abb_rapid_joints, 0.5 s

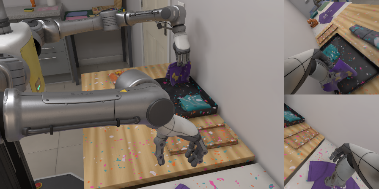R joints 87 110 -94 105 -81 48 -168, 514 -496 981, -8 1 -100, 100 0 -8, 59, tips 12 13 134, 25 88 135, 7 88 135, -11 89 131. L joints 81 41 -60 70 96 -81 -47, 761 154 952, 10 28 -96, -1 96 28, 1, tips 18 -45 132, 24 -62 134, 6 -62 135, -11 -58 131. Torso joints 635. Base. Camera 350 -932 1427, 17 85 -49, 98 -22 -4
T_ROB_R: MoveAbsJ [87.0,110.0,-94.2,104.9,-81.1,47.7,-167.6], vmax, fine, tool0;
T_ROB_R: g_MoveTo 58.6;
T_ROB_R: Set_thumb [12.5,13.5,134.1];
T_ROB_R: Set_index [24.9,88.3,135.2];
T_ROB_R: Set_middle [6.7,88.4,135.2];
T_ROB_R: Set_ring [-11.4,88.6,131.3];
T_ROB_L: MoveAbsJ [81.0,40.5,-59.7,70.4,96.4,-81.4,-47.3], vmax, fine, tool0;
T_ROB_L: g_MoveTo 1.3;
T_ROB_L: Set_thumb [17.7,-44.5,132.4];
T_ROB_L: Set_index [24.4,-61.5,134.4];
T_ROB_L: Set_middle [6.5,-62.5,134.6];
T_ROB_L: Set_ring [-10.9,-58.2,131.4];
Set_torso [635.5];
Set_base [0.0,0.0,0.0];

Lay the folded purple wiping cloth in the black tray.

T_ROB_R: g_MoveTo 58.9;
T_ROB_R: Set_thumb [12.6,13.2,134.0];
T_ROB_R: Set_index [24.8,87.7,135.2];
T_ROB_R: Set_middle [6.7,88.5,135.2];
T_ROB_R: Set_ring [-11.3,88.1,131.3];
T_ROB_L: MoveAbsJ [81.7,36.4,-64.5,68.2,90.8,-82.5,-45.7], vmax, fine, tool0;
T_ROB_L: g_MoveTo 0.0;
T_ROB_L: Set_thumb [17.7,-50.5,130.4];
T_ROB_L: Set_index [23.9,-57.9,133.1];
T_ROB_L: Set_middle [6.4,-60.2,133.6];
T_ROB_L: Set_ring [-10.9,-58.2,131.5];
